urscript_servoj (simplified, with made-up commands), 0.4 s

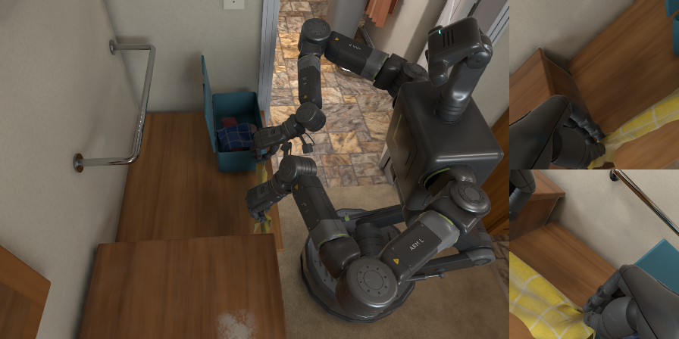R joints 108 32 -106 122 40 -76 97, 504 -57 167, 21 2 -98, 97 9 21, 0, tips 14 38 125, 22 48 125, 3 49 126, -13 47 122, -28 49 110. L joints 101 41 -92 114 65 -83 77, 497 130 168, -15 0 -99, -99 -5 15, 0, tips 15 -37 125, 22 -51 126, 3 -49 126, -13 -47 122, -28 -49 109. Torso joints 198. Base. Camera 544 628 1021, -2 -60 -80, -100 -1 3
right: servoj([1.8827, 0.5512, -1.8569, 2.1285, 0.7061, -1.3323, 1.6854])
right: rq_move(255)
right: set_thumb([0.014, 0.038, 0.125])
right: set_index([0.022, 0.048, 0.125])
right: set_middle([0.003, 0.049, 0.126])
right: set_ring([-0.013, 0.047, 0.122])
right: set_little([-0.028, 0.049, 0.110])
left: servoj([1.7702, 0.7140, -1.6029, 1.9810, 1.1325, -1.4452, 1.3523])
left: rq_move(255)
left: set_thumb([0.015, -0.037, 0.125])
left: set_index([0.022, -0.051, 0.126])
left: set_middle([0.003, -0.049, 0.126])
left: set_ring([-0.013, -0.047, 0.122])
left: set_little([-0.028, -0.049, 0.109])
set_torso([0.198])
set_base([0.000, 0.000, 0.0000])

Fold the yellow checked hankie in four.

right: set_thumb([0.018, 0.065, 0.113])
right: set_index([0.019, 0.034, 0.118])
right: set_middle([0.005, 0.042, 0.122])
right: set_ring([-0.013, 0.048, 0.122])
left: set_thumb([0.018, -0.067, 0.113])
left: set_index([0.020, -0.036, 0.119])
left: set_middle([0.005, -0.039, 0.121])
left: set_ring([-0.013, -0.048, 0.122])
